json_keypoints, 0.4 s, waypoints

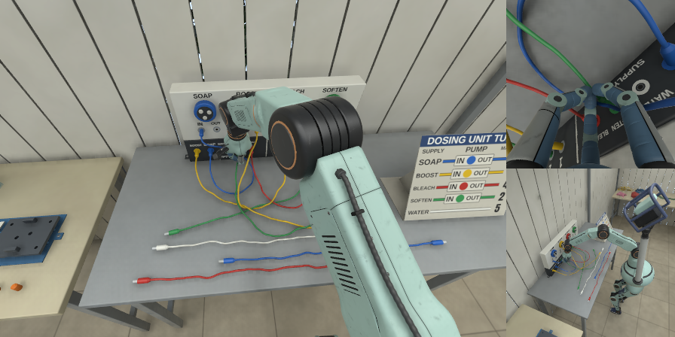R 639 195 64, 22 0 -98, 96 17 22, 0, tips 0 -6 147, 11 5 148, -5 3 148. Base. Head -6 49. Camera 50 202 676, 66 -7 -75, -10 -99 0
{"arm": {"points": [612.3, 195.4, 181.1, 629.2, 193.4, 61.9, 648.4, 196.8, 66.2], "thumb": [0.0, -6.4, 147.5], "index": [10.6, 4.9, 148.0], "middle": [-5.4, 2.6, 147.5]}, "base": [0.0, 0.0, 0.000], "head": [-0.102, 0.851]}

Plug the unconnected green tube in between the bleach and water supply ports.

{"arm": {"points": [594.9, 195.4, 180.7, 608.3, 192.8, 60.7, 634.3, 197.3, 66.5], "thumb": [0.0, 8.8, 139.1], "index": [-9.1, -5.2, 135.7], "middle": [12.2, -6.8, 135.1]}, "base": [-0.1, 0.0, 0.000]}
